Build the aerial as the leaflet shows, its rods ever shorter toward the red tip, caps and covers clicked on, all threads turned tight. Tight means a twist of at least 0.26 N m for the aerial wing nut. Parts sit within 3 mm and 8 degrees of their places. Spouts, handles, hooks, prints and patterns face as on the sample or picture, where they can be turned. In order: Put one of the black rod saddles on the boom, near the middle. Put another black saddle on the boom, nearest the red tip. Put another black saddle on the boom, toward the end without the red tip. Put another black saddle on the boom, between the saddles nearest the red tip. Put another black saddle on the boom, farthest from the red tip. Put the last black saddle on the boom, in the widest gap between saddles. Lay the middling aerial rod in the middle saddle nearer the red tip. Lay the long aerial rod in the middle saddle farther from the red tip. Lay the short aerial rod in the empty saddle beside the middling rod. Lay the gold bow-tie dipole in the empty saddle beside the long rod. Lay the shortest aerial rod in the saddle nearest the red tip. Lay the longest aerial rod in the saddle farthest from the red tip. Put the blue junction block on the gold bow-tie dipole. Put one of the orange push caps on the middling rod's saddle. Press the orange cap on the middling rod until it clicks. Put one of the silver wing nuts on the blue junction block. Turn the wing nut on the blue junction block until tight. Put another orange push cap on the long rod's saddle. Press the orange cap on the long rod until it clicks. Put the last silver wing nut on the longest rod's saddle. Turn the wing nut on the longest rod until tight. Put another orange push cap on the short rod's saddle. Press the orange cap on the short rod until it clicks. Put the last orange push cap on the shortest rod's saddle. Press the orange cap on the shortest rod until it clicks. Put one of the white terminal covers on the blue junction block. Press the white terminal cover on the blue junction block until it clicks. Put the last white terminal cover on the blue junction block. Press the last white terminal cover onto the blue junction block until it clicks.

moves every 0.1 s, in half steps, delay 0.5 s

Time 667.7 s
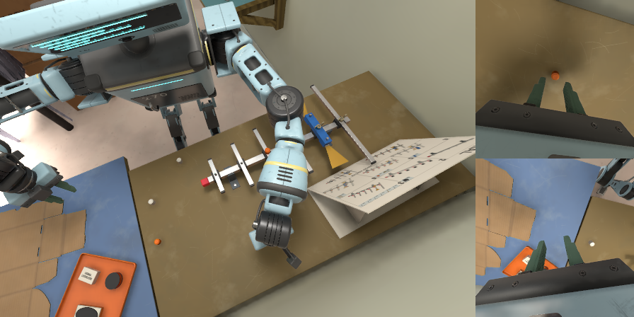C565 R356649293501600501566499575035e294606336 L511681263500600501408500460036e524619339

L500514500
hold
hold
hold
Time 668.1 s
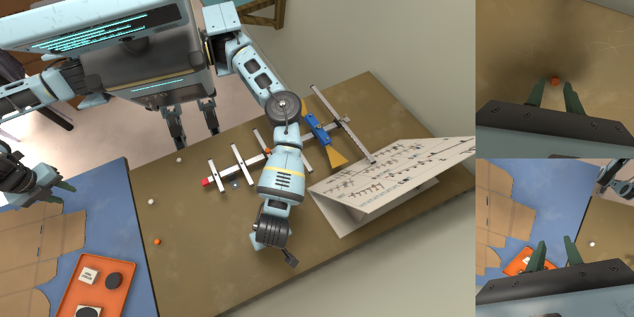C565 R356649293501600501566499575035e294606336 L511691263500600500408500460036e523623338

L500498500500500500464
hold
hold
hold
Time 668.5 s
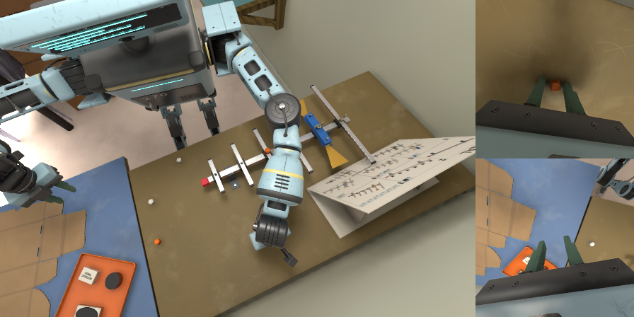C565 R356649293501600501566499575035e294606336 L511693263500600500408500460036e523624338

hold
hold
R520494489 L500474500
R542492477500502500500 L499448504
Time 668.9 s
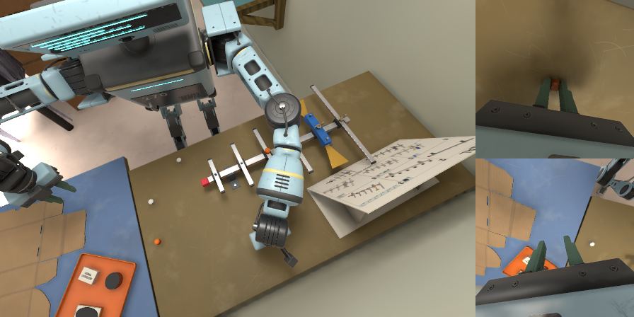C565 R356649293501600501566499575035e294606336 L511692263500600500408500460018e523624338

R562506466 L491436529
R575522460500502500500 L481440557e556448537
R582532456500504500500 L475444576e563452548
R585538454 L470450587e559464549
R583542454498504499500 L471460591e555470552
R582544456498504499500 L471462591
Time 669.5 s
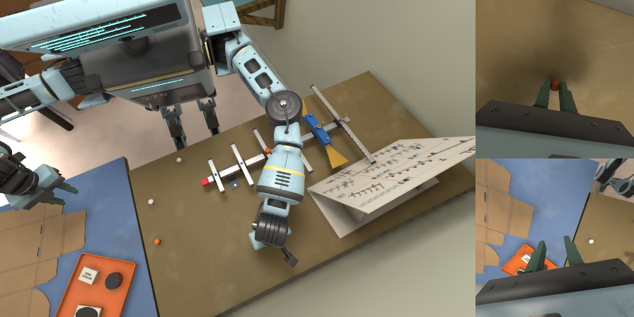C565 R364648289501600501567499574035e300604329 L510683266500600500408500460018e527619341

R580546455500504500500 L468464593
R580546455e583510460 L468464595
R578550456498502499500 L470470595
R577550458498504499500 L468474595
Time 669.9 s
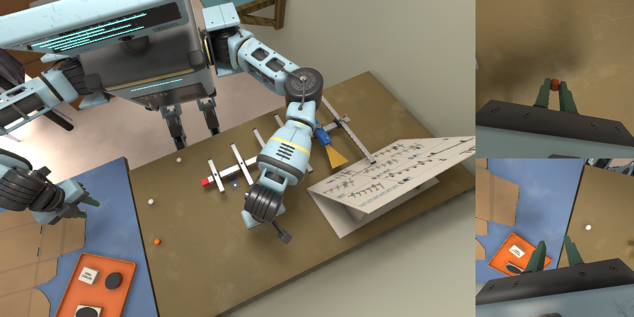C565 R380655280500600501569499573035e316603317 L505673281501600500408500460018e540610352

R570554462 L469482591
R560552466498502499500 L472488581
R541546475498502499500 L480502561
R524536484498502499500 L486512540
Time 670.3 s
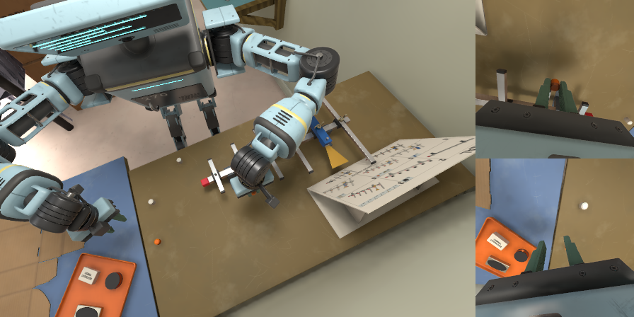C565 R398665270500600502571499571035e334606307 L498665301501600500408500460018e548605362

R511522493 L492512521
hold
hold
hold
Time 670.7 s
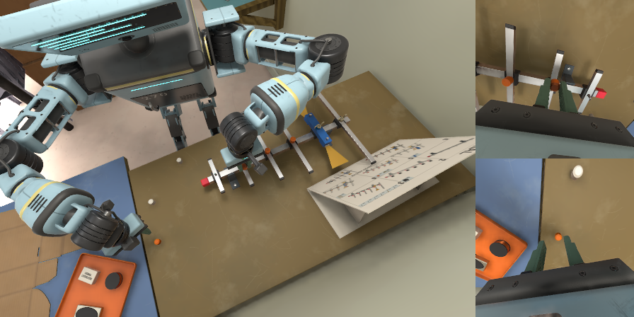C565 R413678262500600502572499569035e350613303 L492662321500600500408500460018e553604368

hold
hold
R501498498
hold
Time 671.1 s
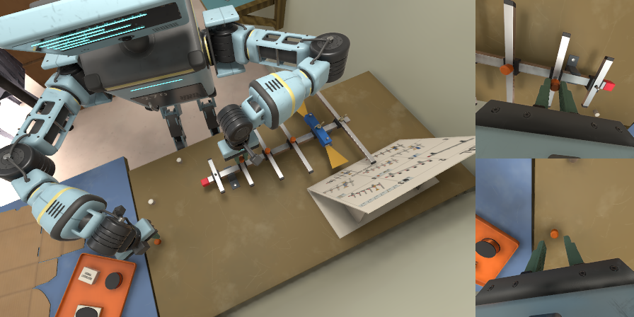C565 R414680261500600501573499569035e351615303 L491664324500600500408500460018e553605369

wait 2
L500506500
L500514500500502500500
L500516500
L500514500e497500497
L500512500e498494499
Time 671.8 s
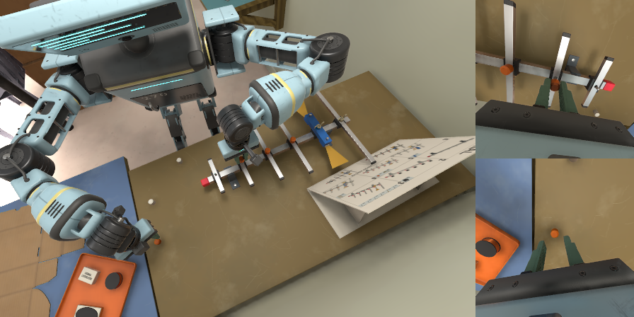C565 R414680261501600501573499569035e351614303 L491664324500600500408500460018e553605369

L498510499e497498497
L500512500e499504498
L500512500e501510498
L500508500e499506498
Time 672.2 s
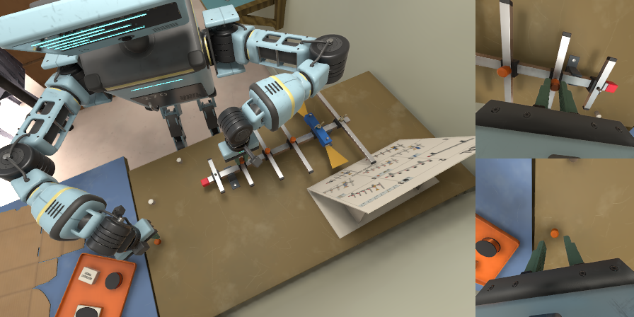C565 R414680261500600501573499569035e351615303 L491667324500600501408501461018e553606368

L500504500
hold
hold
L500504500500500500510
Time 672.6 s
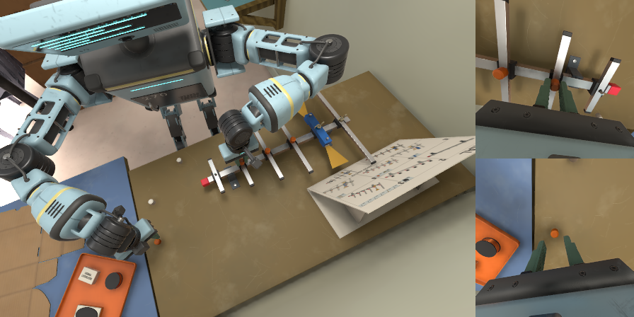C565 R414680261501600501573499569035e351615303 L491669323500600500408500461018e553606368

L500504500500500500507
hold
hold
L500488500
L500470500
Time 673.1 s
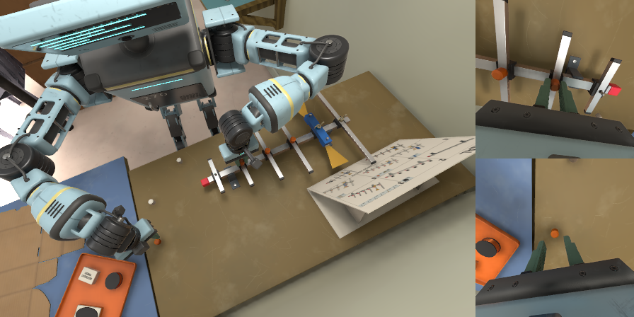C565 R414680261501600501573499569035e351615303 L491669323500600500408500461024e553606368

L500468500500500500475
L500484500
L500496500
hold
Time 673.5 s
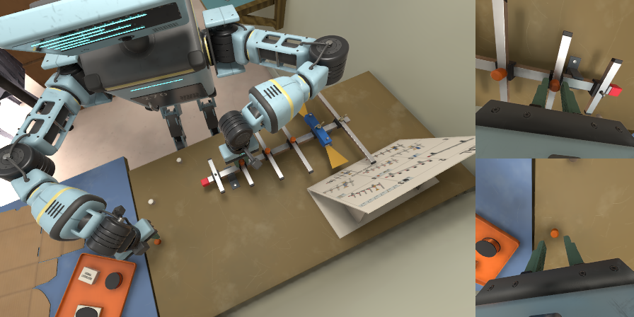C565 R414680261500600501573499569035e351614303 L491669323500600500408500461025e553606368

L500502500
L500508500
L500512500
L500510500
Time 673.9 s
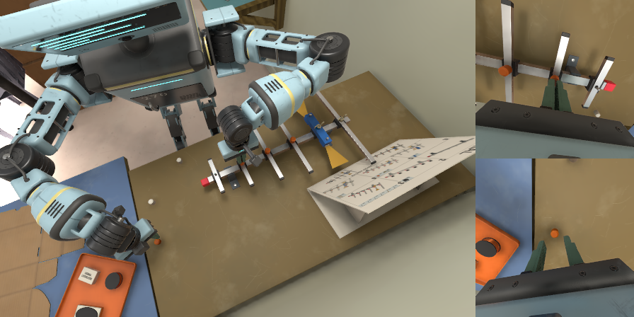C565 R414680261501600501573499569035e351614303 L491665323500600500408500461000e553605369

L500508500
hold
hold
L500514500
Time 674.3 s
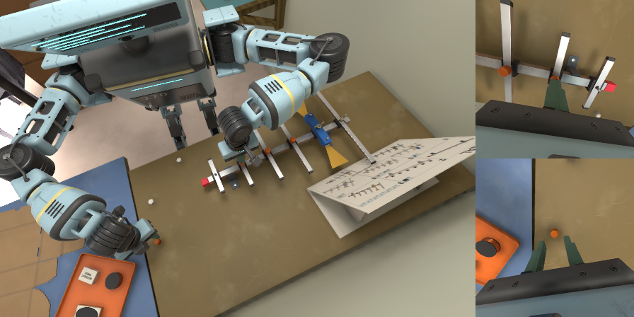C565 R414680261501600501573499569035e351614303 L491666323500600500408500461000e553605369

L500518500
L502524501
L502530501
L502534501
L502538501
L502540501
hold
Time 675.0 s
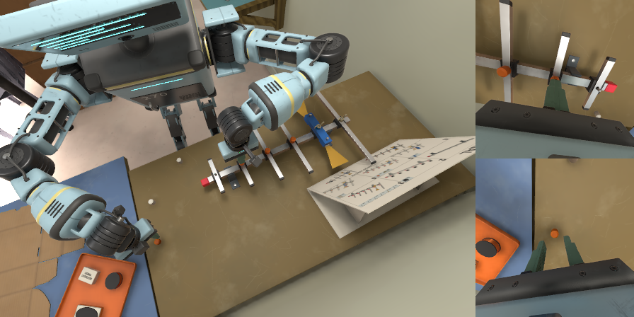C565 R414680261501600501573499569035e351614303 L491666323500600500408500461000e553605369

hold
L502514501
L502494501
L500490500
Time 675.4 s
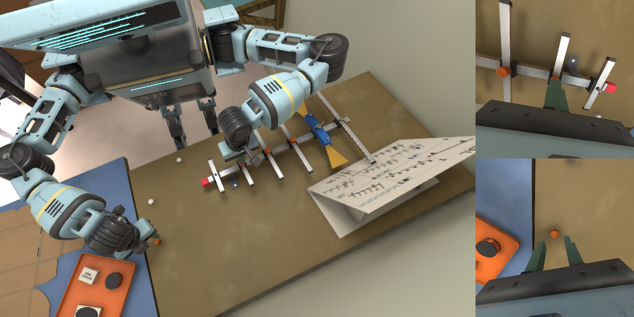C565 R414680261501600501573499569035e351615303 L491666323500600499408500461000e553606369

hold
hold
hold
R500520500
R499538502
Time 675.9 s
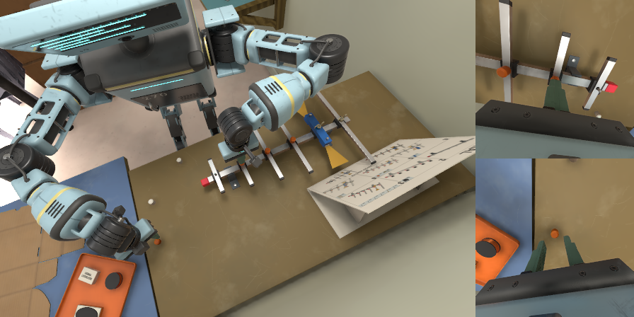C565 R414680261500600501573499569035e351615303 L491665323500600501408500461000e553606368

R499546502
R499542502
R500536500
R500526500
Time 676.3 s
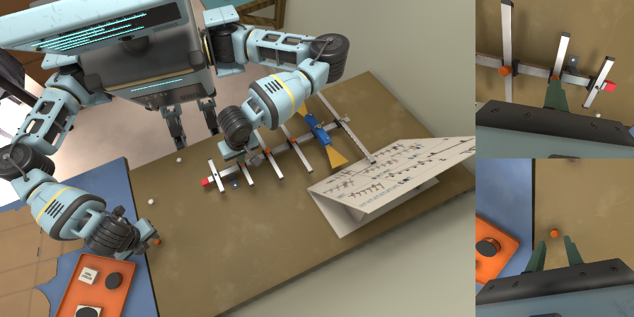C565 R414680261501600501573499569035e351615303 L491665323500600500408500461000e553605369

R500514500
hold
hold
hold
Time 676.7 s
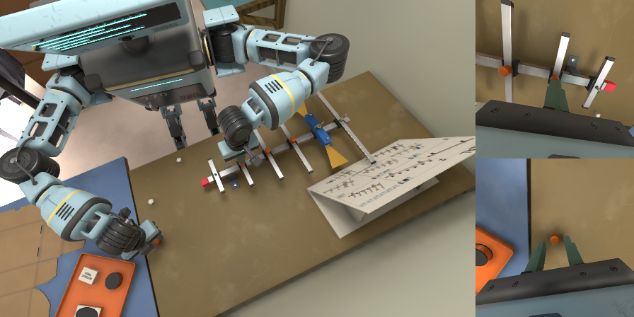C565 R414690261500600501573499569035e352620303 L491665323500600500408500461000e553605369

R500500500500500500464
hold
hold
hold
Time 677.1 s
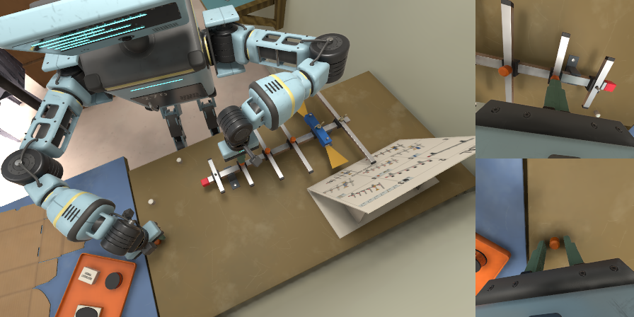C565 R414692261501600501573499569035e352621303 L491665323500600500408500461000e553605369

hold
hold
R500474500 L502478501500494500500
R505450506 L504458501500486500536e498474508
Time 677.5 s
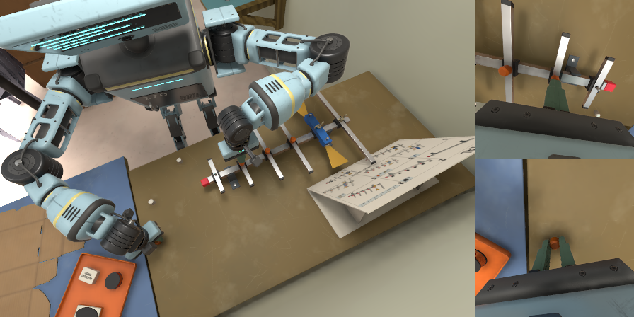C565 R414692261501600501573499569018e352621303 L491665323500600500408500461000e553605369

R522438523e506460500 L512456501500476500500
R541442544 L522464502500468500500
R558446557 L530468503500466500500
R566456566 L535472502500464500500
R568462566 L537476503500464500500
R569466569 L539480503500464500500
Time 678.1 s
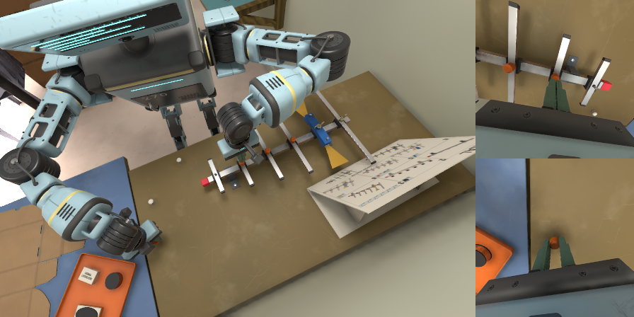C565 R415685262501600501573499569018e352616303 L491659323500600500411500454015e553601370

R569468569 L539480503500464500500
R569470569 L539482503500464500500
R569472569 L539484503500466500500
R571472569 L541486504500466500500
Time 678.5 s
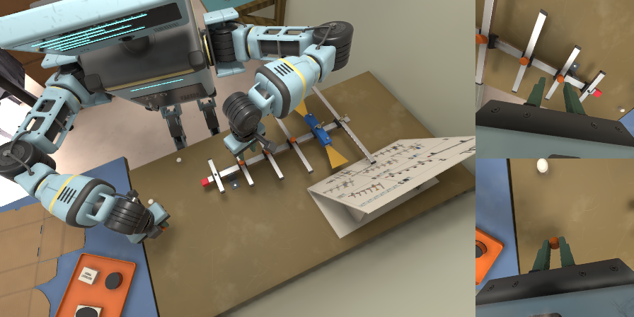C565 R428674275500600501573499569018e358609303 L498652324500600500426500432036e556600376

R573474570 L543488504500464500500
R571480569e565478519 L543490504502464501500
R566486566e565482521 L543494504500464500500
R560492559 L541498504501464498500e509504526
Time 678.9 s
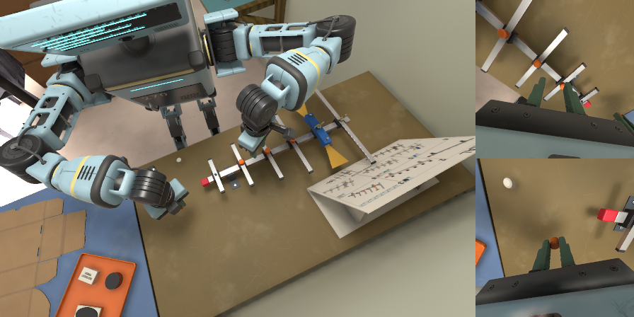C565 R443667290500600501573499569018e370605304 L507648325500600500447500415036e559601382

R543504544 L535510502501466498500e507506519
R529512528 L525520501500470500500e506506516
R515512513 L512518502500482500500
L504506501
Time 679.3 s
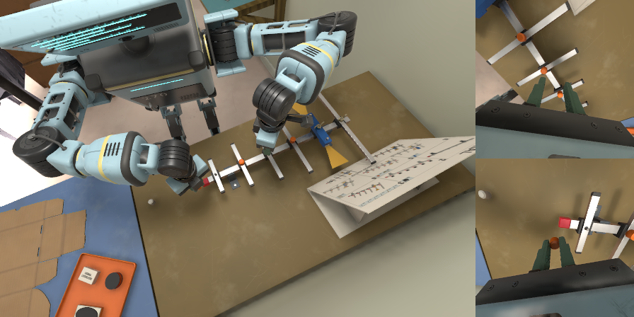C565 R459662305500600501573500569018e384601308 L516646325500600501472501404036e561602388

hold
hold
R498508501
R498516501
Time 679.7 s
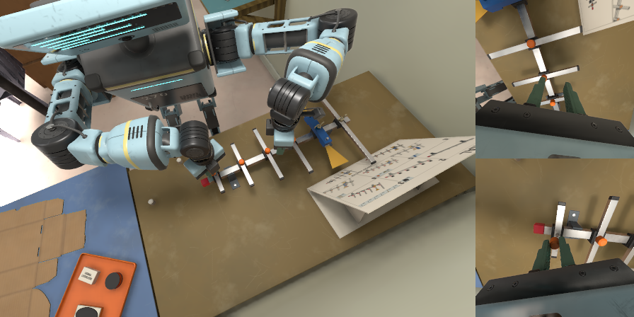C565 R467663314500600501573499569018e391602311 L523649326500600501497501400036e562603392

R498518501
R500514500
R500512500
R500512500
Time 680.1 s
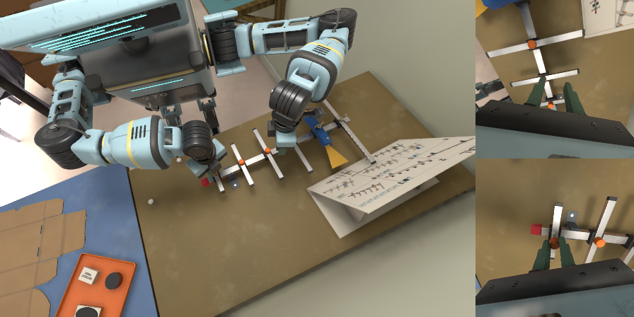C565 R467663314500600501573499569018e391602311 L523648326500600501497501400036e562603392

R500512500
R500512500
hold
hold
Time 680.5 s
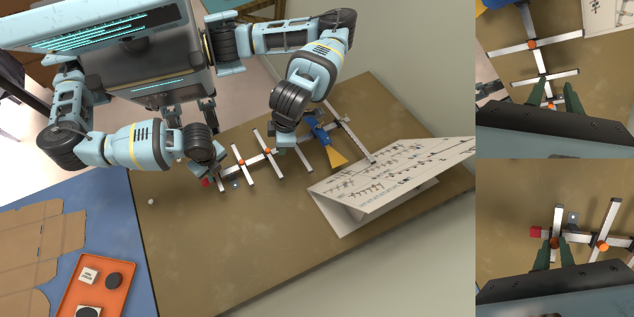C565 R467667314500600501573499569018e391604310 L523648326500600501497501400036e562603392

R500504500500500500510
R500504500500500500507
hold
R500498500
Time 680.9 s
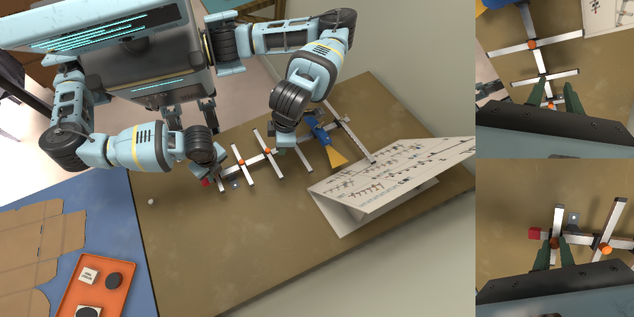C565 R467669314500600501573499569018e391605310 L523648326500600501497501400036e562603392

R500496500
R500480500
R500466500502500501500
R500474500
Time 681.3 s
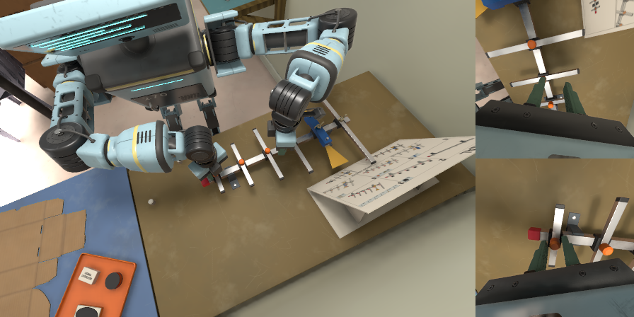C565 R467669314500600501573499569025e391605310 L523648326500600501497501400036e562603392

hold
hold
R500500500500500500475
hold
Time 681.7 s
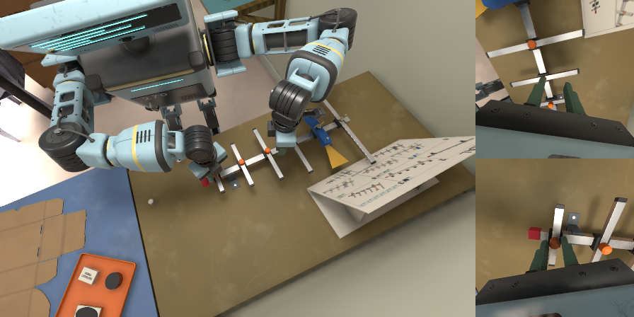C565 R467666314500600501573499569025e391603310 L523648326500600501497501400036e562603392

hold
hold
R500502500
R500506500
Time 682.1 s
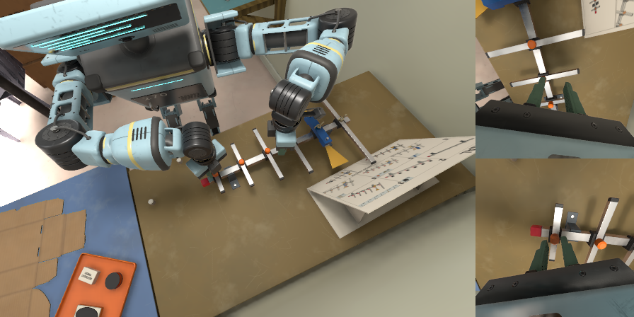C565 R467664314500600502573499569025e391603310 L523648326500600501497501400036e562603392

R500510500
R500510500
R500510500
hold
